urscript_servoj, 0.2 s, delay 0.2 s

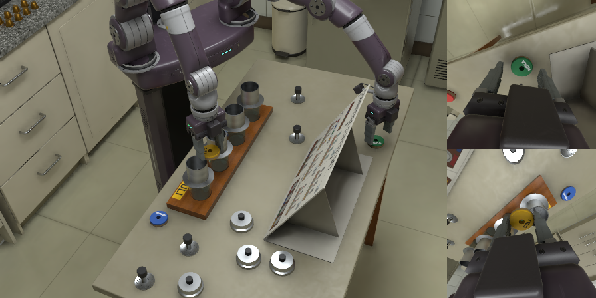R joints 0 21 27 103 1 29 0, 423 -189 186, 0 1 -100, -1 -100 -1, 51. L joints 16 71 13 51 0 45 -16, 568 334 42, 0 -1 -100, 0 -100 1, 75. Torso joints 828. Base. Camera 1329 -721 1137, -62 40 -67, 59 81 -7
servoj([0.0073, 0.3671, 0.4674, 1.8016, 0.0152, 0.4994, -0.0057]) # right
rq_move(117) # right
servoj([0.2807, 1.2374, 0.2342, 0.8872, 0.0060, 0.7856, -0.2823]) # left
rq_move(51) # left
set_torso([0.828])
set_base([0.000, 0.000, 0.0000])

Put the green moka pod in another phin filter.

servoj([0.0993, 0.3881, 0.4736, 1.7882, -0.0026, 0.4892, -0.0971]) # right
rq_move(133) # right
servoj([0.2802, 1.2350, 0.2361, 0.8901, 0.0055, 0.7828, -0.2815]) # left
set_base([0.000, 0.000, -0.0006])
